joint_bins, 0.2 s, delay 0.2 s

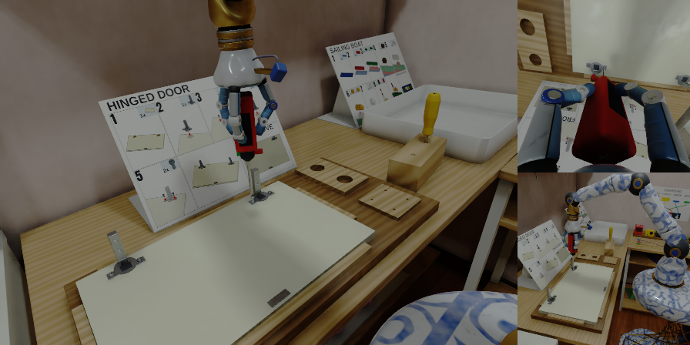R joints 14 34 10 80 -7 66 -69, 584 -72 206, 0 -1 -100, 40 92 -1, 40, tips 0 -23 146, 20 14 146, -31 20 146. Torso joints 516. Base. Camera 136 256 416, 69 -54 -48, -65 -76 -9

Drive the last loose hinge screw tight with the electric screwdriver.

128 129 128 128 128 127 128 45 128 127 128 128 128 128 128 128 128 128 128 128 128
